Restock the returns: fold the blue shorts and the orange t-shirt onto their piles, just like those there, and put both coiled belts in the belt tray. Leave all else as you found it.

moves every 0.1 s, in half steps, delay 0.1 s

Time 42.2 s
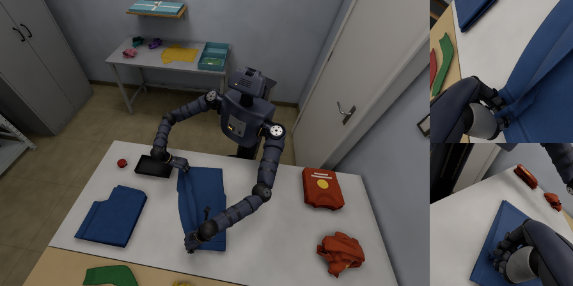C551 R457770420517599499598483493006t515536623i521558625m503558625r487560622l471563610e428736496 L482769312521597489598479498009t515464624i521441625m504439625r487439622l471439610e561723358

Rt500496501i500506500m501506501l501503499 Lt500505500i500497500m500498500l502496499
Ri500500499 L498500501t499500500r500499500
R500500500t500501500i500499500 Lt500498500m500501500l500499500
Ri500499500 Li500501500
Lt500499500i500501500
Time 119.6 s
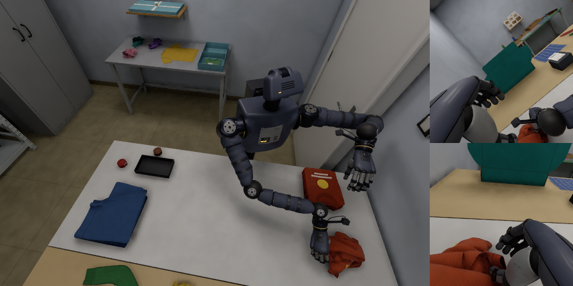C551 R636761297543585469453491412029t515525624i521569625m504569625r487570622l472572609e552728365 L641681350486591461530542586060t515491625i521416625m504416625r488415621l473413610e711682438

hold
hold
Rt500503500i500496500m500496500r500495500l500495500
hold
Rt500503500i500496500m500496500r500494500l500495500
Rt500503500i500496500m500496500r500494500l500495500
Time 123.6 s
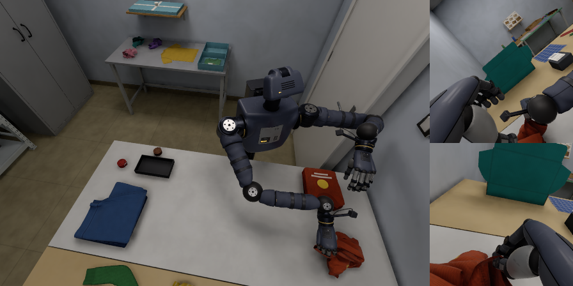C551 R635743298537588469464482408000t515540625i521551626m502547625r487547621l472548609e548714355 L641681350486591460530542586060t515491625i521416625m504416625r488415621l473413610e711682438

R493446508494490509500e488448477
R492448509496492511500e488448481
R492450509497492510500e489458486
R493458508498492507500e490472490
R494470505498494507500e492480493
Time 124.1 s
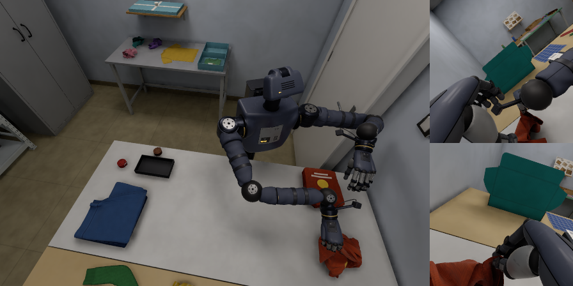C551 R633729300531589468473476407000t514540625i521551626m502547625r487547621l472548609e545701350 L641681350486591460530542586060t515491625i521416625m504416625r488415621l473413610e711682438

R497484502
hold
hold
hold
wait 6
R488486504497494502500
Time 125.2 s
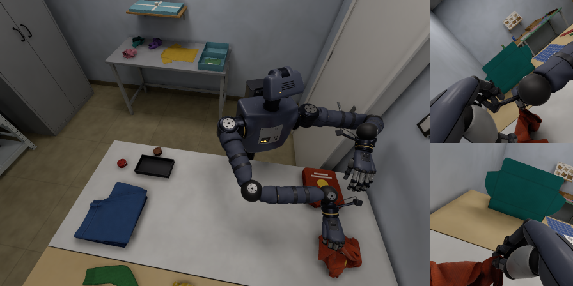C551 R632726300530590467476474407000t514540625i521551626m502547625r487547621l472548609e544699349 L641681350486591461530542586060t515491625i521416625m504416625r488415621l473413610e711682438

R476470508494488505500
R462450509493482508500
R452438513491476512500
R451432514490472513500e428462484
R454430515490472513500e433456488
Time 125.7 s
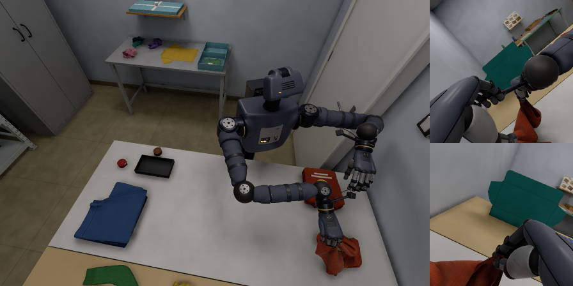C551 R625716302529590466490468406000t514540625i521551626m502547625r487547621l472548609e533695346 L641681350486591461530542586060t515491625i521416625m504416625r488415621l473413610e711682438

R458428517488472511500e437460492
R463428518488474511500e442460496
R466426518489476508500
R466424518489480506500
R472422519490482503500
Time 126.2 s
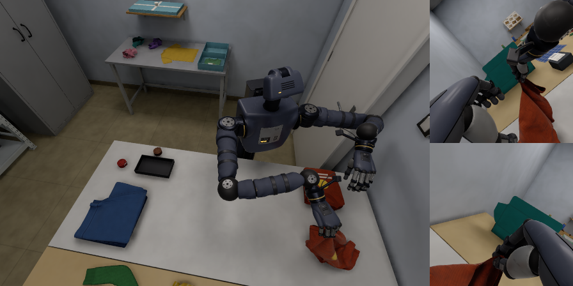C551 R614697307528589463517458411000t514541625i521551626m502547625r487547621l472548609e517683344 L641681350486591461530542586060t515491625i521416625m504416625r488415621l473413610e711682438

R474422519490482503500
R474422519488484504500e468460507
R476420518487484502500e466462508
R479420518488482501500e467464510
R479422518488482501500
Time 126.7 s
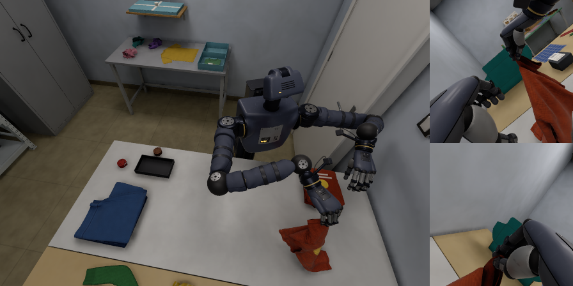C551 R607675312532585458532449420000t514541625i521551626m502547625r487547621l472548609e507674346 L641681350486591460530542586060t515491625i521416625m504416625r488415621l473413610e711682438

R479420518488484501500
R480420520488484501500
R482420519490486500500
R482420519490490497500e484466512
R480418517489492496500e485464514
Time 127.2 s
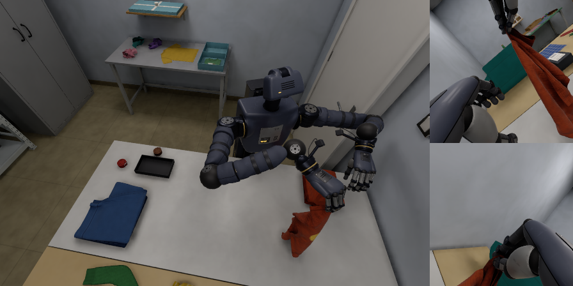C551 R602653317537581455544442432000t514541625i521551626m502547625r487547621l472548609e500666348 L641681350486591461530542586060t515491625i521416625m504416625r488415621l473413610e711682438

R482418519489492496500
R483420520490490497500
R483420518490492497500
R485420516489492496500
R486422518491492494500
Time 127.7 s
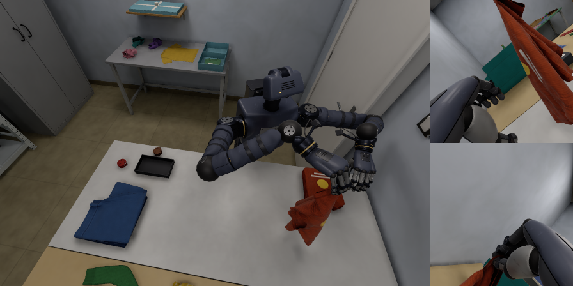C551 R597631322544575451547434442000t514541625i521550626m502547625r487547621l472548609e498657352 L641681350486591461530542586060t515491625i521416625m504416625r488415621l473413610e711682438

R489436516492492496500
R494454512493494498500
R496476505e498486507
hold
hold
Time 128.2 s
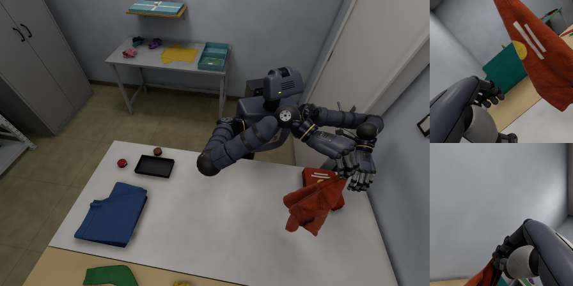C551 R595616325549571448549429449000t514541625i521550626m502547625r487547621l472548609e498651354 L641681350486591461530542586060t515491625i521416625m504416625r488415621l473413610e711682438

hold
hold
hold
B499500499
B496500490
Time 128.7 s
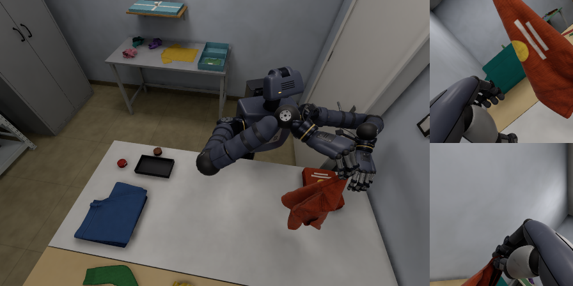C551 R595616325549571448548429449000t514541625i521550626m502547625r487547621l472548609e498651354 L641681350486591461530542586060t515491625i521416625m504416625r488415621l473413610e711682438

B489500475
R495498504 B482501458
L492496503 B476501444
B472502436
R495498504 B470502432
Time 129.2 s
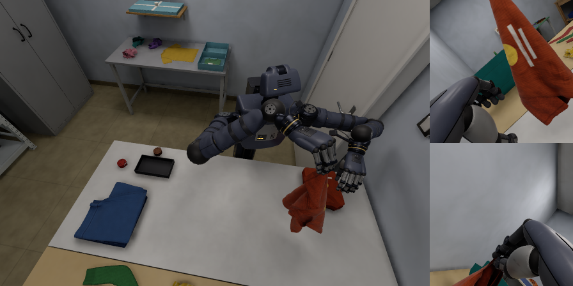C551 R578616330542571443542429443000t514541625i521551626m502547625r487547621l472548609e485651370 L628681350481591463539542582060t515491625i521416625m504416625r488415621l473413610e706682429

L500500503 B471502433
B473502439
R503500500 B477501448
B483501461
R503500498 L503500498 B489501476
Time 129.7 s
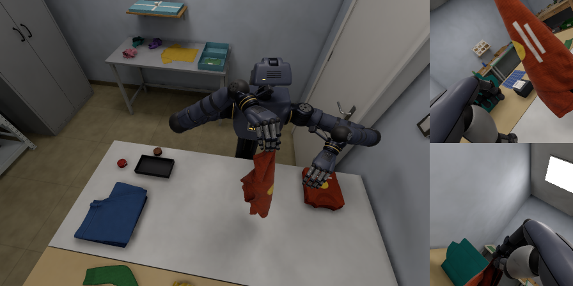C551 R545616348528570435528429435000t514541625i521551626m502547625r487547621l472548609e465651408 L598681355473591468558542570060t515491625i521416625m504416625r488415621l473413610e694682412

R505502494 L505502496
L506502495
hold
R502500499
hold
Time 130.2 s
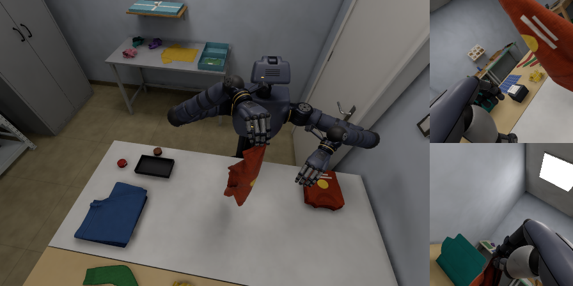C551 R541616351525571434525429434000t514541625i521551626m502547625r487547621l472548609e463651415 L594681356472591469561542568060t515491625i521416625m504416625r488415621l473413610e691682410

hold
hold
hold
hold
hold
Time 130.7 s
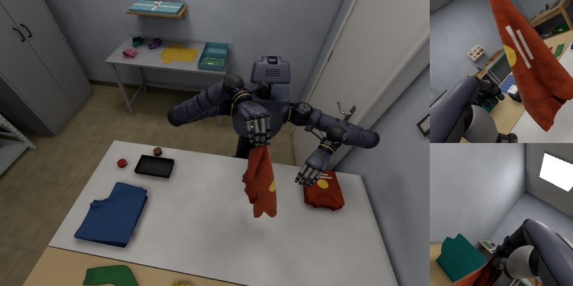C551 R541616351525571434525429434000t514541625i521551626m502547625r487547621l472548609e463651415 L594681356472591469561542568060t515491625i521416625m504416625r488415621l473413610e691682410

B500500500
hold
hold
hold
hold
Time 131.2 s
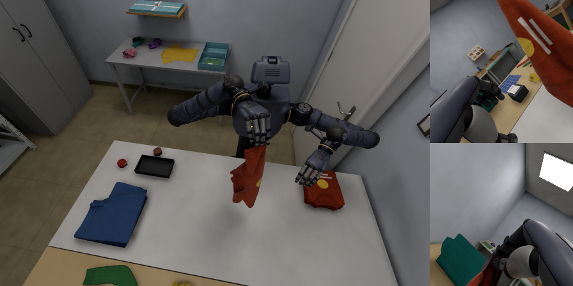C551 R541616351525571434525429434000t514541625i521551626m502547625r487547621l472548609e463651415 L594681356472591469561542567060t515491625i521416625m504416625r488415621l473413610e691682410

hold
hold
hold
hold
hold
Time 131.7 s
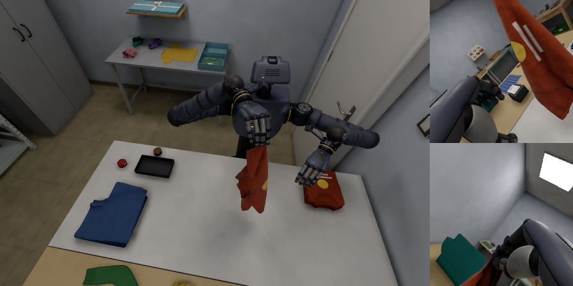C551 R541616351525571434525429434000t514541625i521551626m502547625r487547621l472548609e463651415 L594681356472591469561542567060t515491625i521416625m504416625r488415621l473413610e691682410

hold
hold
hold
hold
hold
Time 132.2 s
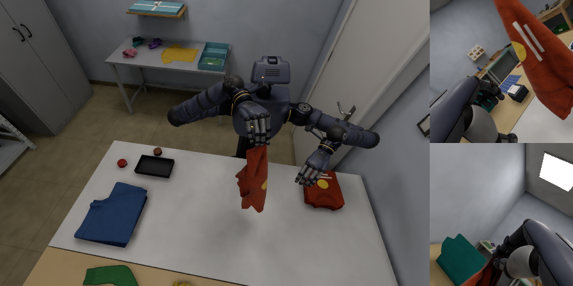C551 R541616351525571434525429434000t514541625i521551626m502547625r487547621l472548609e463651415 L594681356472591469561542567060t515491625i521416625m504416625r488415621l473413610e691682410

hold
hold
hold
hold
hold
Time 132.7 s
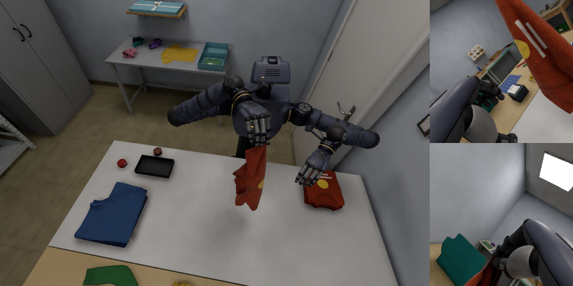C551 R541616351525571434525429434000t514541625i521551626m502547625r487547621l472548609e463651415 L594681356472591469561542567060t515491625i521416625m504416625r488415621l473413610e691682410

hold
hold
hold
hold
hold
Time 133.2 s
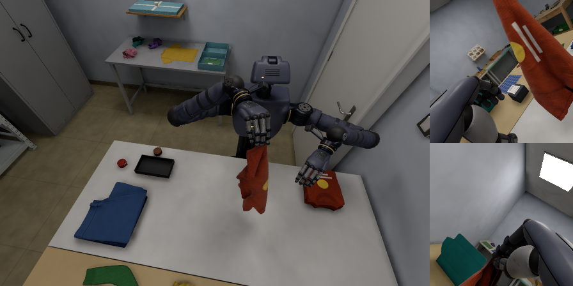C551 R541616351525571434525429434000t514541625i521551626m502547625r487547621l472548609e463651415 L594681356472591469561542567060t515491625i521416625m504416625r488415621l473413610e691682410

hold
hold
hold
hold
hold
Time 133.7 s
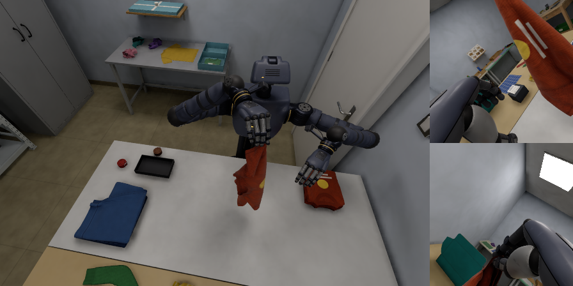C551 R541616351525571434525429434000t514541625i521551626m502547625r487547621l472548609e463651415 L594681356472591469561542568060t515491625i521416625m504416625r488415621l473413610e691682410

hold
hold
hold
hold
hold
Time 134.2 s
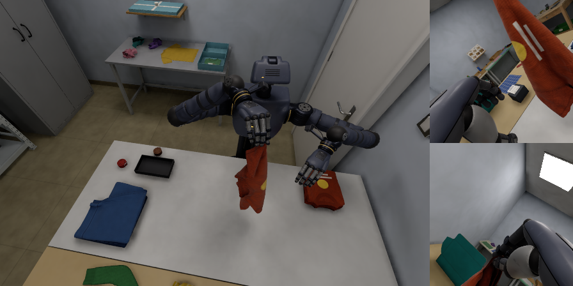C551 R541616351525571434525429434000t514541625i521551626m502547625r487547621l472548609e463651415 L594681356472591469561542567060t515491625i521416625m504416625r488415621l473413610e691682410

hold
hold
hold
hold
hold
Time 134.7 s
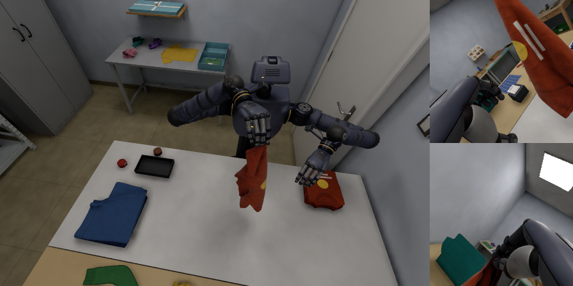C551 R541616351525571434525429434000t514541625i521551626m502547625r487547621l472548609e463651415 L594681356472591469561542568060t515491625i521416625m504416625r488415621l473413610e691682410

hold
hold
hold
hold
hold
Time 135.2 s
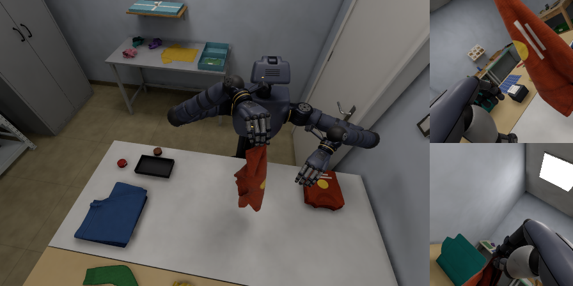C551 R541616351525571434525429434000t514541625i521551626m502547625r487547621l472548609e463651415 L594681356472591469561542567060t515491625i521416625m504416625r488415621l473413610e691682410

hold
hold
hold
hold
hold
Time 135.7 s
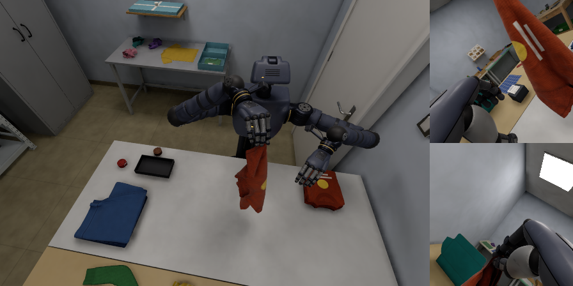C551 R541616351525571434525429434000t514541625i521551626m502547625r487547621l472548609e463651415 L594681356472591469561542567060t515491625i521416625m504416625r488415621l473413610e691682410

hold
hold
hold
hold
hold
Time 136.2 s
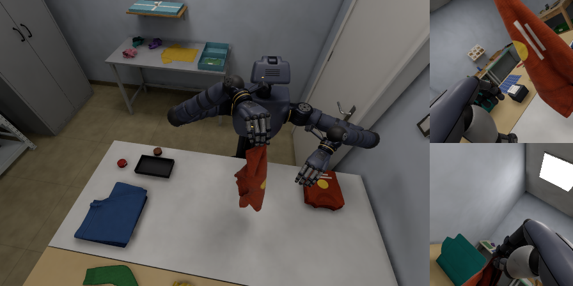C551 R541616351525571434525429434000t514541625i521551626m502547625r487547621l472548609e463651415 L594681356472591469561542568060t515491625i521416625m504416625r488415621l473413610e691682410

hold
R500500500
R499500496 B498500500
R500500493 B496500500
R498498491 B494500500
R497498490 B493500500
R498498484 B491500500
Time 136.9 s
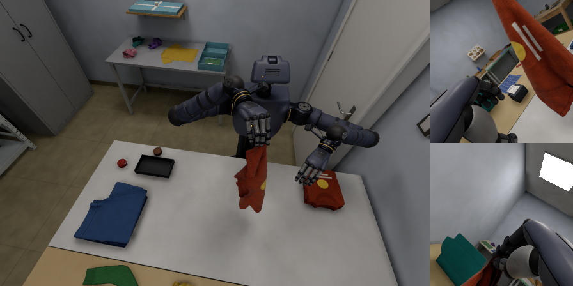C551 R541616351525571434525429434000t514541625i521551626m502547625r487547621l472548609e463652416 L594681358472591469561542567060t515491625i521416625m504416625r488415621l473413610e692682412

R497500480 B490500501
R496500478 B488500501
R498498477 L501500502 B487500501
R496498475 B486500500
R495498474 B485500500
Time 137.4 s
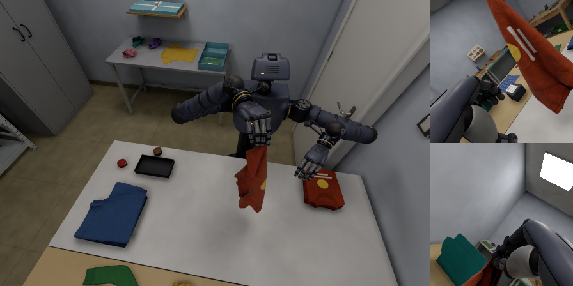C551 R541616351525571434525429434000t514541625i521551626m502547625r487547621l472548609e466652420 L595681364472591469561542568060t515491625i521416625m504416625r488415621l473413610e693682418

R493500470 B485500500
R494500469 B484500500
R494500469 B484500500
R494500469 B484500500
R496498471 B484500501
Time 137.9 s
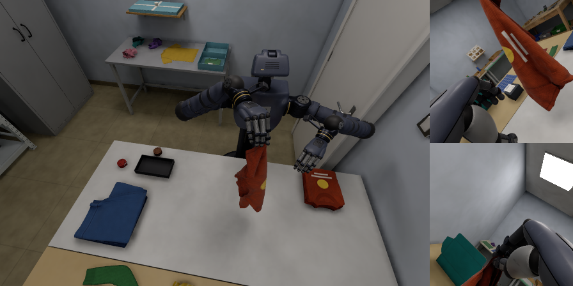C551 R541616351525571434525429434000t514541625i521551626m502547625r487547621l472548609e469654426 L597681373472591469561542567060t515491625i521416625m504416625r488415621l473413610e694682426

R496500471 B485500501
R494500472 B486500500
R495500474 B486500500
R496500475 B487500500
R497498480 B489500500
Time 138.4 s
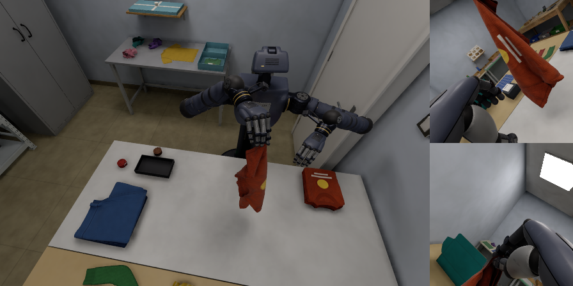C551 R541616351525571434525429434000t514541625i521551626m502547625r487547621l472548609e474654432 L598681380472591469561542568060t515491625i521416625m504416625r488415621l473413610e695682434

R498498481 B490500500
R497500482e504496499 L499500498 B491500500
R498500487e501496502 B493500500
R497498492 B495500500
R498500494 B497500499
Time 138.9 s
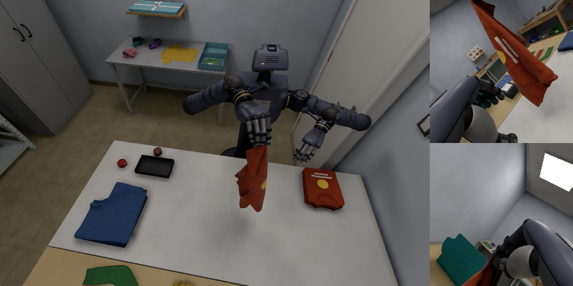C551 R541616351525571434525429434000t514541625i521551626m502547625r487547621l472548609e477654436 L599681385472591469561542568060t515491625i521416625m504416625r488415621l473413610e696682439

hold
hold
hold
hold
hold
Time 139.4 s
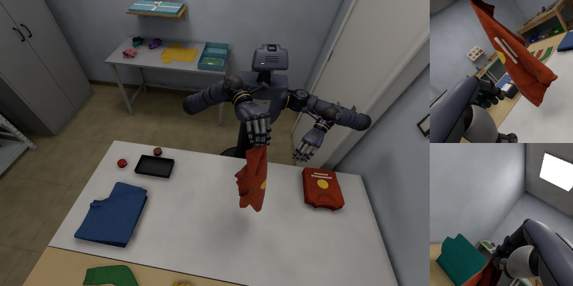C551 R541616351525571434525429434000t514541625i521551626m502547625r487547621l472548609e477654437 L599681386472591469561542568060t515491625i521416625m504416625r488415621l473413610e696682440

hold
hold
hold
R500492500e500494500 L500494500e500494500
R500478500e500478500 L500478500e500478500
R501462502e500462500 L500462503e500462500
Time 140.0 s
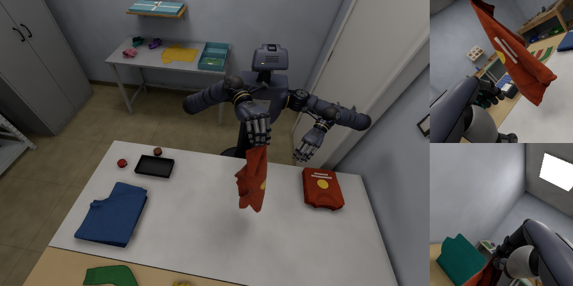C551 R541615351525571434525429434000t514541625i521551626m502547625r487547621l472548609e477653437 L599680386472591469561542568060t515491625i521416625m504416625r488415621l473413610e696682440

R500452503e500454500 L500452503e499456498
R500448503e503452500 L498450501e499454498
R498454501e503456500 L500454500e499456498
R500466500e498464501 L500466500e501462502
R500482500e494478499 L500482500e502476503
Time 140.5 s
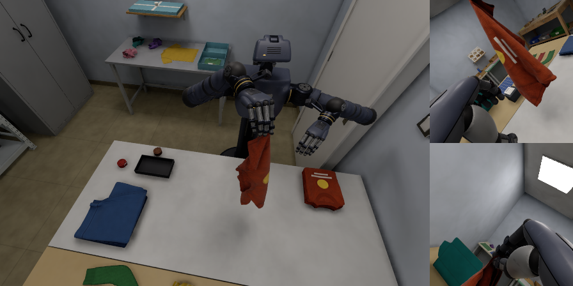C551 R541603351525571434525429434000t514541625i521551626m502547625r487547621l472548609e477641437 L599668386472591469561542568060t515491625i521416625m504416625r488415621l473413610e696670439

hold
hold
hold
hold
hold
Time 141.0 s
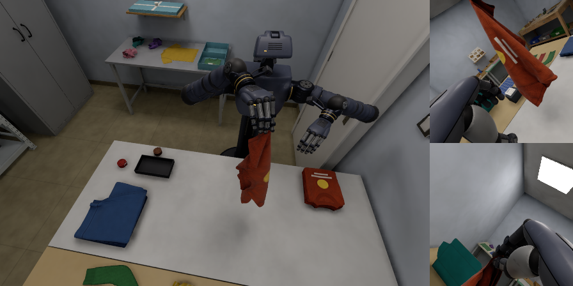C551 R541601351525571434525429434000t514541625i521551626m502547625r487547621l472548609e477639437 L599666386472591469561542568060t515491625i521416625m504416625r488415621l473413610e696667440

hold
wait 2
L503512490502498506500
L507524480505494514500
L512540469508490521500
L511550462509486526500
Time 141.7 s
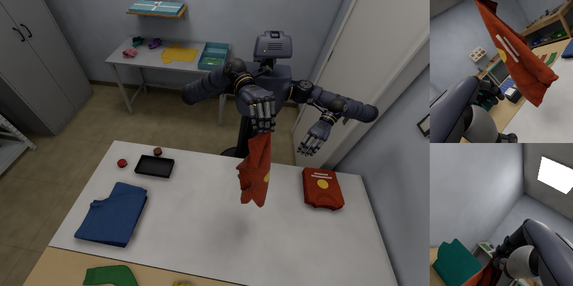C551 R541601351525571434525429434000t514541625i521551626m502547625r487547621l472548609e477639436 L599668384468590470557543570060t515491625i521416625m504416625r488415621l473413610e697669442

L507554462509486528500
L502556466510486530500
L502556469510486530500
L498554471509486528500
L495554474509486528500
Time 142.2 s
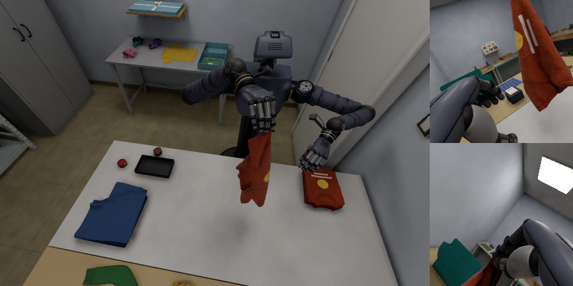C551 R541601351525571434525429434000t514541625i521551626m502547625r487547621l472548609e477639436 L600683374449582473535549580060t515491625i521416625m504416625r488415621l473413610e700675447

L493554478510486530500
L493554480510486530500
L493554480510486530500
L490552483510486530500
L486552488510486527500e484558499
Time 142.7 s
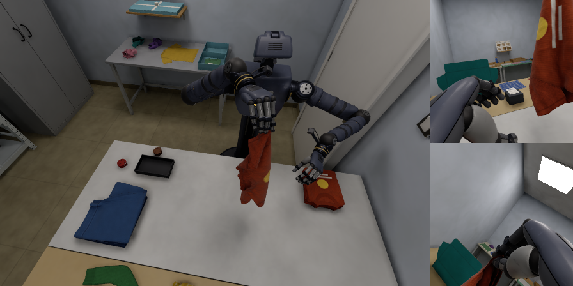C551 R541601351525571434525429434000t514541625i521551626m502547625r487547621l472548609e477639436 L598697367431567472511547588060t515491625i521416625m504416625r488415621l473413610e699684448

L480554493510486527500e478570501
L472552496510486530500e469586506
L467552500510484530500e460598513
L465552504510484530500
L459552508510486530500
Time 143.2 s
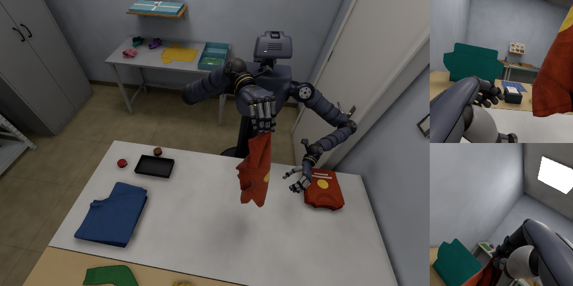C551 R541601351525571434525429434000t514541625i521551626m502547625r487547621l472548609e477639436 L591711365419550469487537592060t515491625i521416625m504416625r488415621l473413610e692705449

L454552512509486528500
L451552514510486527500
L449550516510486527500
L456540515508488524500
L468528514505492516500
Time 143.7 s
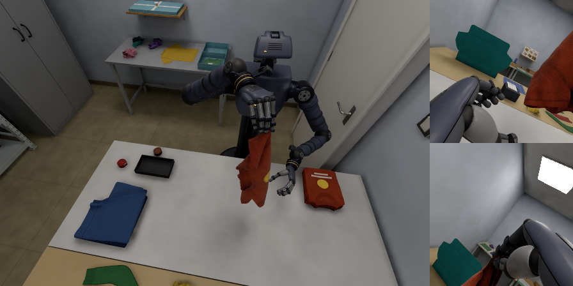C551 R541601351525571434525429434000t514541625i521551626m502547625r487547621l472548609e477639437 L578725368413530461467522592060t515491625i521416625m504416625r488415621l473413610e672734460

L483514508503496508500
hold
hold
hold
hold
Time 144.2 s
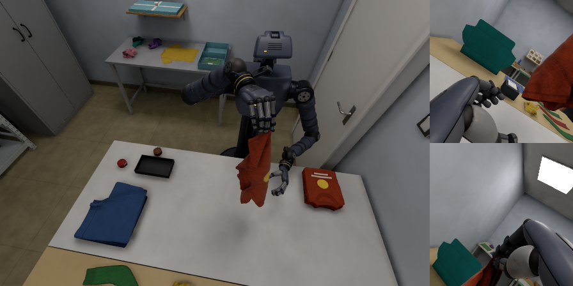C551 R541601351525571434525429434000t514541625i521551626m502547625r487547621l472548609e477639437 L574729370412524459462517591060t515491625i521416625m504416625r488415621l473413610e663740466

hold
hold
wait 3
R500498503500498500500 L505500496496502501500t500498500i500501500r500505500l500505500
R500498503500494500500 L512502493493506500500t501490500i500505500m500503500
R500500503499490498500 L519504488493508500500t500497500i500503500r500503500l500501499
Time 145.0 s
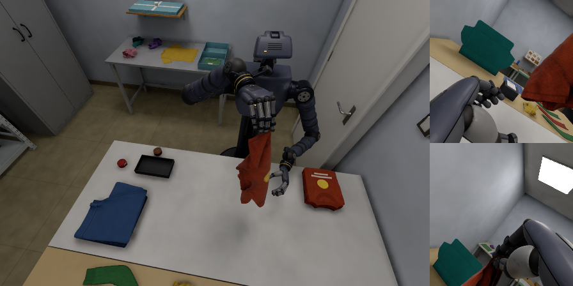C551 R541601351526571434526429434000t514541625i521551626m502547625r487547621l472548609e477639437 L575729369412523459463518591059t515490625i521416625m504416625r488417621l473416610e664740466

R500500503499486498500 L522502483488510501500t500492500i500505500r500502500l500501499
R500500503499486498500 L523504480488512501500t501481497i500511499m500507499
R499500506499486498500 L521504482488512501500t500496500i500502500m500502500
R499498506497486500500 L521502482487512502500t500506500i500498500
R499498506497486500500 L520502483487512502500
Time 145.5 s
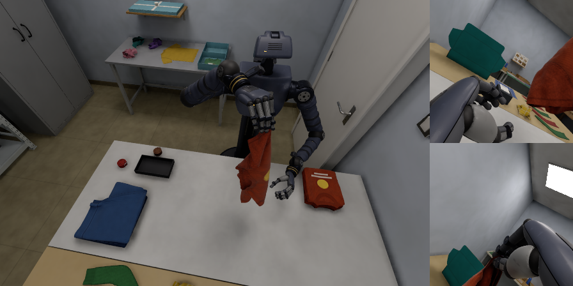C551 R541601352535569437533428439000t514541625i521551626m502547625r487547621l472548609e475642436 L580729365408519467472527592037t516475624i521425625m504422625r488420621l473419609e669737464

R499500506499486498500 L517502482487512500500
R498500504499486498500 L517502482487512500500
R498500504499486498500 L514502482488512501500
R499500506499486498500 L512500483488512501500
R499498506499486498500 L509500486488512501500
